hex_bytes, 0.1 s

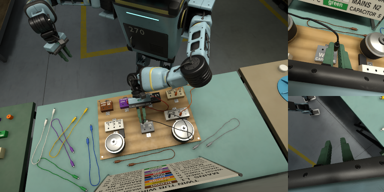R -449 678 620, 14 99 -6, -39 0 -92, 23. L -45 805 299, 13 57 -81, -99 0 -15, 11. Base. Camera 916, -4 88 48, 100 5 0

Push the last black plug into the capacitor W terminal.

800800800800800800CB67DD78D85E806806807FF0800800800
